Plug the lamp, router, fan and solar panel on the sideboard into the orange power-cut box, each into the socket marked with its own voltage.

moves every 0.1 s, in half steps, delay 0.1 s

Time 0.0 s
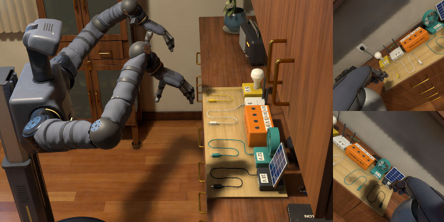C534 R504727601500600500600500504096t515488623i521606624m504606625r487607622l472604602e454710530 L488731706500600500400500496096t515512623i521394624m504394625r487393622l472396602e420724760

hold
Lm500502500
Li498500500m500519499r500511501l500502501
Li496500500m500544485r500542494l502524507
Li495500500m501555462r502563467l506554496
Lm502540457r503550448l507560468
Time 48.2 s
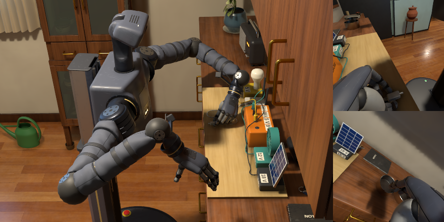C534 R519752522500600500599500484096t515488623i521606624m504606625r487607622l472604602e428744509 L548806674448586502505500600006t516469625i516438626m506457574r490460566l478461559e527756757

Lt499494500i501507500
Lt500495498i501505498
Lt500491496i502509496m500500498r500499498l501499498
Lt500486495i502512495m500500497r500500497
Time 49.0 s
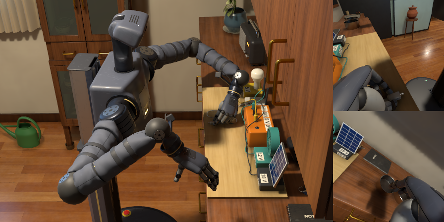C534 R519752522500600500599500484096t515488623i521606624m504606625r487607622l472604602e428744509 L548806674449586502504500600002t516467624i516443625m506456571r490460562l479460556e527756758

L504452486505492477500t501487496i502511496m500500497r500500497l500500498
L504452480508490470500t501492498i500508497m500500497r500499497l500499498
L506456473508488466500m500500497l500499498e501466504
L511460467510488465500m500500497l500499498e510464497
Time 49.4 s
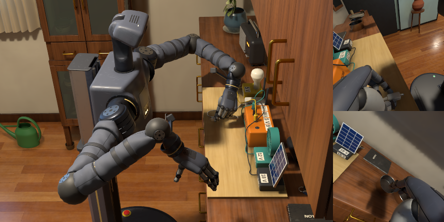C534 R519752522500600500599500484096t515488623i521606624m504606625r487607622l472604602e428744509 L549798671462592504499496600002t515466624i516442626m506456567r490460559l479460554e526752759

L514462464510488465500m500499498r500499499
L514466464508490466500
L515470462508490466500
L515472462508488466500
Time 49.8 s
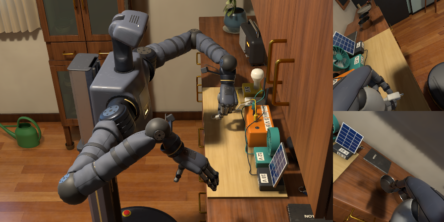C534 R519752522500600500599500484096t515488623i521606624m504606625r487607622l472604602e428744509 L553790664486599508489490599003t515467624i516442626m506455564r490458557l478459552e529745758

L517474459508488466500
L518476459510490465500
L520480458510490465500
L521482460510488465500
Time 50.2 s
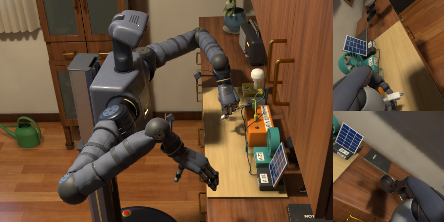C534 R519752522500600500599500484096t515488623i521606624m504606625r487607622l472604602e428744509 L557785656510598515478488597003t515467624i516442626m506455564r490458557l478459552e536741750

L521482460508488466500
L523482459508490464500t502490497i501510497m500500499r499499499
L525486461510490463500t502491498i501508498
L525488461510488465500e532474434
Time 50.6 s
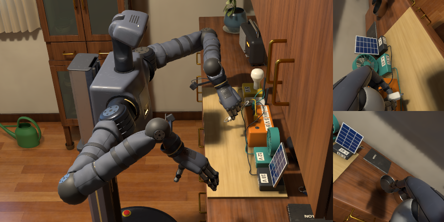C534 R519752522500600500599500484096t515488623i521606624m504606625r487607622l472604602e428744509 L563781647533592523467488594003t515467624i516442626m506455564r490458557l478459552e544737739

L528490462510488465500t501491497i501509497e528478430
L532490463510490465500t501492498l500499500
L535492466510490465500t501491497
L537494470508488464500t501489497i502511496
